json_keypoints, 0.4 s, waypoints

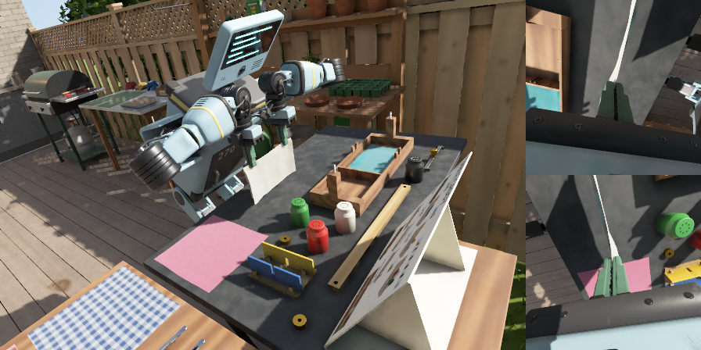R 358 -169 981, 7 -1 -100, 100 0 7, 2. L 361 5 981, 5 0 -100, -100 0 -5, 2. Base. Camera 1026 -831 1425, -61 64 -47, 77 61 -17
{"right": {"points": [349.8, -167.8, 1101.0, 347.3, -168.5, 980.5, 369.0, -168.5, 982.0]}, "left": {"points": [355.0, 4.8, 1100.9, 350.3, 4.6, 980.5, 372.2, 4.6, 981.7]}, "base": [0.0, 0.0, 0.000]}

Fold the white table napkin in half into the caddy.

{"right": {"points": [357.8, -151.8, 1120.3, 359.1, -152.3, 999.9, 380.1, -152.3, 1002.0]}, "left": {"points": [363.3, 20.6, 1121.5, 360.4, 21.4, 1000.9, 384.6, 21.4, 1002.7]}, "base": [0.0, 0.7, 0.000]}
